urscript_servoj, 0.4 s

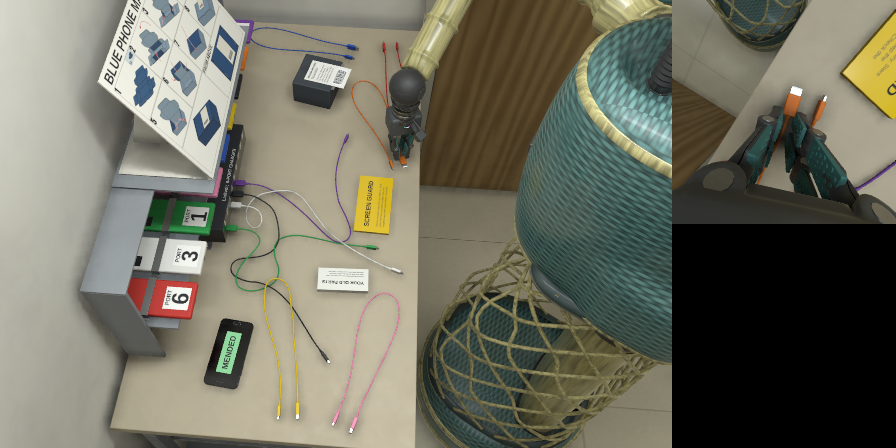R joints 93 36 53 123 73 59 132, 536 -91 21, -1 0 -100, 66 75 0, 15. Torso joints 804. Base. Camera 59 898 1396, 30 -43 -85, -82 -57 0
servoj([1.6305, 0.6203, 0.9276, 2.1387, 1.2675, 1.0349, 2.2998])
rq_move(221)
set_torso([0.804])
set_base([0.000, 0.000, 0.0000])

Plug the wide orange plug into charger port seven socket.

servoj([1.6954, 0.6013, 0.9349, 2.1479, 1.3371, 1.0380, 2.0867])
rq_move(236)
